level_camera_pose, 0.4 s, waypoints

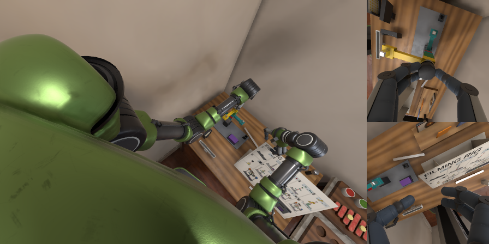R 463 709 207, 8 100 1, 32 -2 -95, 46, tips 0 -32 129, 12 31 131, -12 31 131. L 356 729 472, 0 100 0, 65 0 76, 27, tips 0 22 145, 12 -22 146, -12 -22 146. Base. Camera 1029, 0 90 43, 100 0 0
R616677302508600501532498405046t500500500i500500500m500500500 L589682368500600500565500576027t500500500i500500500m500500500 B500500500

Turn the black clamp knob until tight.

Rt500499500m500499500 L589682368500600500538500593032t500503500i500497500m500497500
